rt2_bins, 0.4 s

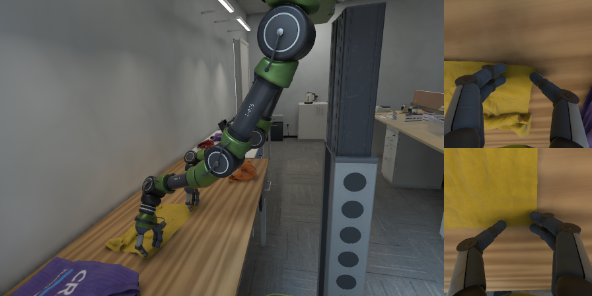R 541 -165 803, 0 0 -100, 0 -100 0, 38, tips 0 -28 145, 12 27 146, -12 27 147. L 586 175 803, 0 0 -100, 23 97 0, 39, tips 0 29 146, 12 -27 147, -12 -27 147. Base. Camera 86 885 1411, 25 -93 -27, -97 -24 -6

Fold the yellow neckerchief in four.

0 128 128 123 128 128 128 176 128 128 128 128 128 128 128 128 128 128 128 125 128 128 128 176 128 128 128 128 128 128 128 128 128 128 128 128
